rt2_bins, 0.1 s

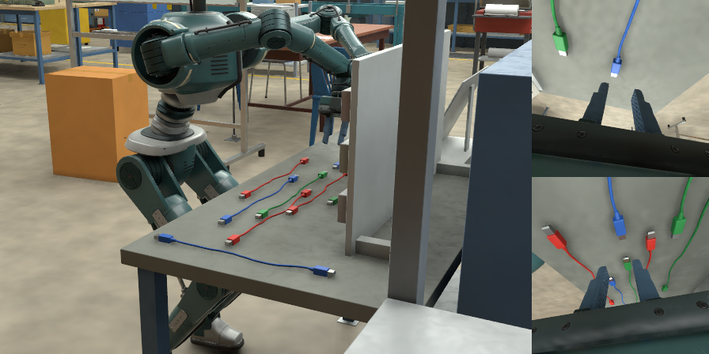R 444 29 84, 0 -46 -89, 100 0 0, 34. L 445 370 87, 0 47 -88, -100 -1 0, 34. Base. Camera 1138 -1748 555, -43 85 -29, 89 45 0

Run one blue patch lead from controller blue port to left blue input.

0 128 128 128 128 128 128 175 128 128 128 128 128 128 177 130 133 127
